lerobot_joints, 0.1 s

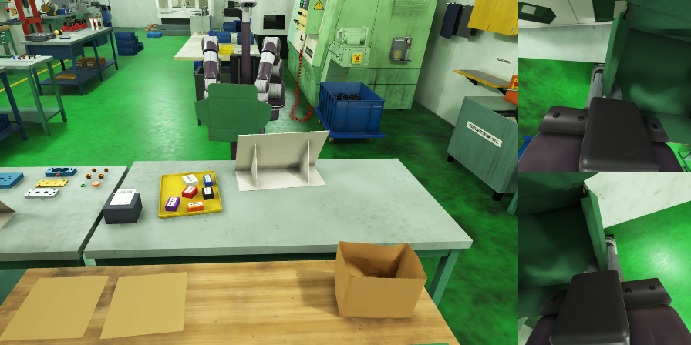R joints -9 22 8 101 -1 44 10, 472 -129 1030, 8 0 -100, 0 -100 0, 13. L joints -10 25 2 105 -1 43 11, 469 121 1030, 8 0 -100, 0 -100 0, 13. Torso joints 715. Base. Camera 2096 196 1695, -87 -4 -49, -6 100 2
{"right_j1.pos": -9.0, "right_j2.pos": 22.4, "right_j3.pos": 7.5, "right_j4.pos": 101.2, "right_j5.pos": -1.4, "right_j6.pos": 44.2, "right_j7.pos": 9.9, "right_grip.pos": 14, "left_j1.pos": -9.7, "left_j2.pos": 24.9, "left_j3.pos": 1.6, "left_j4.pos": 105.3, "left_j5.pos": -1.1, "left_j6.pos": 43.2, "left_j7.pos": 10.5, "left_grip.pos": 14, "t1.pos": 714.6, "forward.pos": 0.0, "left.pos": 0.0, "turn_left.pos": 0.0}

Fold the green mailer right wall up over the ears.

{"right_j1.pos": -9.2, "right_j2.pos": 22.5, "right_j3.pos": 7.5, "right_j4.pos": 101.0, "right_j5.pos": -1.1, "right_j6.pos": 44.4, "right_j7.pos": 9.8, "right_grip.pos": 7, "left_j1.pos": -9.7, "left_j2.pos": 24.9, "left_j3.pos": 1.6, "left_j4.pos": 105.3, "left_j5.pos": -0.9, "left_j6.pos": 43.1, "left_j7.pos": 10.6, "left_grip.pos": 8, "t1.pos": 714.7, "forward.pos": 8.6, "left.pos": -27.0, "turn_left.pos": 0.5}
